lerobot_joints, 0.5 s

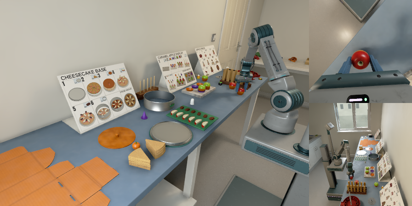R joints 22 35 -35 105 26 48 -28, 385 -377 34, 0 -1 -100, 67 74 -1, 53. Torso joints 481. Base. Camera 0 1135 544, 58 -70 -42, -76 -65 3
{"j1.pos": 22.4, "j2.pos": 35.1, "j3.pos": -35.3, "j4.pos": 104.9, "j5.pos": 26.0, "j6.pos": 48.2, "j7.pos": -28.4, "grip.pos": 48, "t1.pos": 481.3, "forward.pos": 0.0, "left.pos": 0.0, "turn_left.pos": 0.0}

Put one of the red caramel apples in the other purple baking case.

{"j1.pos": 19.2, "j2.pos": 30.4, "j3.pos": -37.5, "j4.pos": 101.0, "j5.pos": 21.4, "j6.pos": 56.1, "j7.pos": -24.7, "grip.pos": 39, "t1.pos": 481.2, "forward.pos": 0.0, "left.pos": 0.0, "turn_left.pos": 0.0}
